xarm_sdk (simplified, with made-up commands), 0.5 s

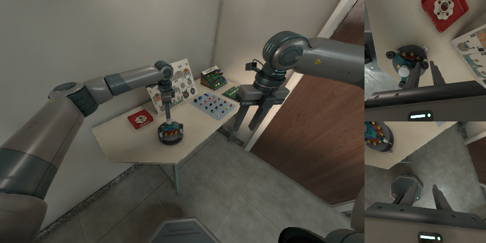R 439 -264 1008, 0 0 -100, 0 -100 0, 50. L 683 42 873, 0 0 -100, 99 10 0, 32. Base. Camera 137 -7 1349, 71 -5 -70, -7 -100 0
right.set_servo_cartesian([438.5, -263.7, 1008.1, -179.9, 0.1, -0.1])
right.set_gripper_position(332)
left.set_servo_cartesian([682.9, 41.8, 873.4, 180.0, -0.2, 95.9])
left.set_gripper_position(215)
base.move(0.0, 0.0, 0.0)

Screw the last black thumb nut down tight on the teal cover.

right.set_servo_cartesian([438.6, -263.5, 1008.2, -180.0, 0.1, -0.1])
left.set_servo_cartesian([682.4, 41.9, 874.3, 180.2, -0.2, 53.7])
left.set_gripper_position(2)
base.move(-0.1, 0.0, 0.0)
